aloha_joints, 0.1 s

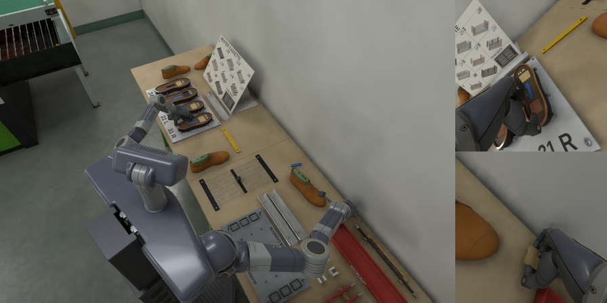R joints 38 83 -115 46 88 -30 22, 697 -349 850, 2 -1 -100, 100 -8 2, 27, tips 16 18 107, 16 76 107, 7 44 68, -10 41 61, -22 41 55. L joints 75 67 -64 50 83 -69 -52, 504 573 896, -2 0 -100, -96 28 2, 24, tips 16 -20 107, 16 -74 108, 6 -43 73, -10 -40 64, -22 -40 57. Torso joints 587. Base. Camera -83 -467 2129, 40 46 -79, 73 -68 -2
[1.305, 1.163, -1.121, 0.874, 1.457, -1.203, -0.903, 0.25, 0.016, -0.020, 0.107, 0.016, -0.074, 0.108, 0.006, -0.043, 0.073, -0.010, -0.040, 0.064, -0.022, -0.040, 0.057, 0.659, 1.442, -2.006, 0.797, 1.535, -0.525, 0.380, 0.28, 0.016, 0.018, 0.107, 0.016, 0.076, 0.107, 0.007, 0.044, 0.068, -0.010, 0.041, 0.061, -0.022, 0.041, 0.055, 0.587, 0.000, 0.000, 0.000]

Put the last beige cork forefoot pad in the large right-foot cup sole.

[1.321, 1.187, -1.106, 0.911, 1.462, -1.233, -0.874, 0.25, 0.016, -0.020, 0.107, 0.016, -0.074, 0.108, 0.006, -0.043, 0.074, -0.010, -0.040, 0.065, -0.021, -0.040, 0.059, 0.693, 1.504, -2.023, 0.871, 1.545, -0.542, 0.414, 0.25, 0.016, 0.020, 0.106, 0.016, 0.074, 0.107, 0.007, 0.044, 0.068, -0.010, 0.041, 0.061, -0.021, 0.041, 0.055, 0.586, 0.000, 0.000, 0.000]
